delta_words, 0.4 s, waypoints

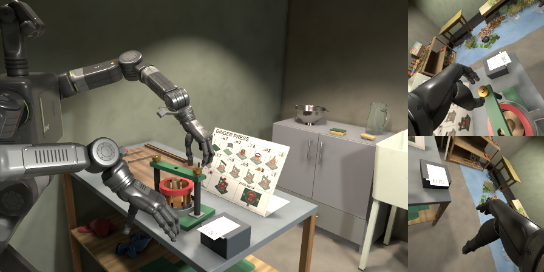R -125 444 702, 0 100 0, 100 0 -4, 96, tips 15 -12 123, 21 106 124, 4 106 125, -13 107 122, -28 104 102. L -18 399 1066, -1 100 0, -82 -1 57, 43, tips 15 -17 124, 23 -76 126, 6 -76 125, -9 -40 66, -21 -39 59. Base. Camera 1434, 0 28 96, 100 -1 0

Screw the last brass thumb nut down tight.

R right 0 tipaway 0t500500500 L down 31 away 1 tipaway 0 open 1t500500500i500500500m500500499l499500500 B500500500
